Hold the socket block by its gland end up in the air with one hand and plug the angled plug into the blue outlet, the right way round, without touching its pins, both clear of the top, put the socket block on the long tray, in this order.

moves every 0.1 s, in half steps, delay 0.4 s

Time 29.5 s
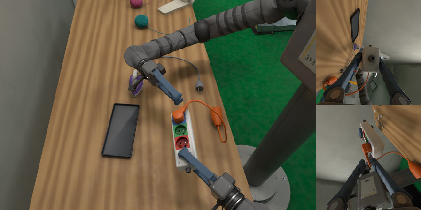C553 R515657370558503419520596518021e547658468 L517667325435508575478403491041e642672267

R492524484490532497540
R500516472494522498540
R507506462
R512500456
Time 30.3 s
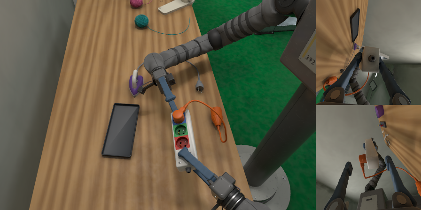C553 R513665364529494404526596502110e564673472 L517667325435508575478403491041e642672267

R514496453
R514498453
R513500454
R514502457
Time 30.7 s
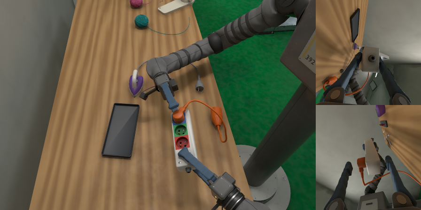C553 R516664355529494404527596502110e564675468 L517667325435508575478403491041e642672267

R512502466
R509502476
hold
hold
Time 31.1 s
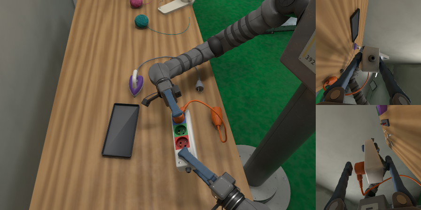C553 R518664348529494404527596502110e563676463 L517667325435508575478403491041e642672267

R501500498
R501500498500500500460
R501500498500500500460
R500500500500500500460
